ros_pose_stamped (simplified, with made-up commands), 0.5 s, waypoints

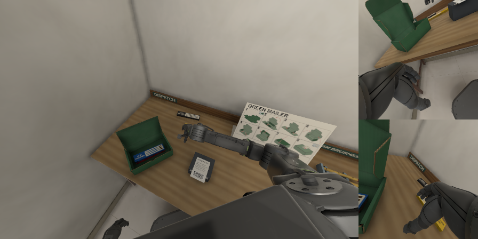R 505 -163 134, 10 19 -98, 97 -22 6, 71, tips 13 -2 105, 18 81 105, 4 81 106, -10 82 102, -24 81 89. L 161 211 23, -3 -17 -98, -98 18 0, 50, tips 13 -8 105, 18 -71 105, 3 -70 105, -11 -71 102, -23 -73 92. Base. Head -16 49. Camera 126 -22 732, 63 -18 -75, -28 -96 0
right_pose: {position: {x: 0.5055, y: -0.1628, z: 0.1339}, orientation: {x: -0.774, y: -0.625, z: -0.098, w: 0.043}}
right_gripper: {position: 0.0706}
right_thumb: {thumb_x: 0.0126, thumb_y: -0.0024, thumb_z: 0.1045}
right_index: {index_x: 0.0181, index_y: 0.0807, index_z: 0.1052}
right_middle: {middle_x: 0.0036, middle_y: 0.0808, middle_z: 0.1056}
right_ring: {ring_x: -0.0104, ring_y: 0.0815, ring_z: 0.1021}
right_little: {little_x: -0.0236, little_y: 0.0812, little_z: 0.0893}
left_pose: {position: {x: 0.1608, y: 0.2114, z: 0.0227}, orientation: {x: 0.639, y: -0.764, z: 0.057, w: 0.066}}
left_gripper: {position: 0.0503}
left_thumb: {thumb_x: 0.0127, thumb_y: -0.0077, thumb_z: 0.1047}
left_index: {index_x: 0.0176, index_y: -0.0708, index_z: 0.1052}
left_middle: {middle_x: 0.0030, middle_y: -0.0705, middle_z: 0.1049}
left_ring: {ring_x: -0.0108, ring_y: -0.0708, ring_z: 0.1019}
left_little: {little_x: -0.0234, little_y: -0.0725, little_z: 0.0915}
base: {forward: 0.0000, left: 0.0000, turn_left: 0.000}
head: {pan: -0.281, tilt: 0.849}

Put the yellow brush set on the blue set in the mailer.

right_pose: {position: {x: 0.6011, y: -0.2804, z: 0.0815}, orientation: {x: -0.909, y: -0.406, z: -0.094, w: 0.002}}
right_gripper: {position: 0.0704}
right_thumb: {thumb_x: 0.0127, thumb_y: -0.0023, thumb_z: 0.1046}
right_index: {index_x: 0.0181, index_y: 0.0809, index_z: 0.1052}
right_middle: {middle_x: 0.0037, middle_y: 0.0810, middle_z: 0.1056}
right_ring: {ring_x: -0.0104, ring_y: 0.0817, ring_z: 0.1021}
right_little: {little_x: -0.0235, little_y: 0.0808, little_z: 0.0897}
left_pose: {position: {x: 0.1611, y: 0.2114, z: 0.0226}, orientation: {x: 0.639, y: -0.764, z: 0.057, w: 0.066}}
left_gripper: {position: 0.0502}
left_thumb: {thumb_x: 0.0124, thumb_y: -0.0074, thumb_z: 0.1046}
left_index: {index_x: 0.0176, index_y: -0.0713, index_z: 0.1050}
left_middle: {middle_x: 0.0030, middle_y: -0.0711, middle_z: 0.1049}
left_ring: {ring_x: -0.0109, ring_y: -0.0709, ring_z: 0.1019}
left_little: {little_x: -0.0231, little_y: -0.0723, little_z: 0.0917}
head: {pan: -0.284, tilt: 0.849}
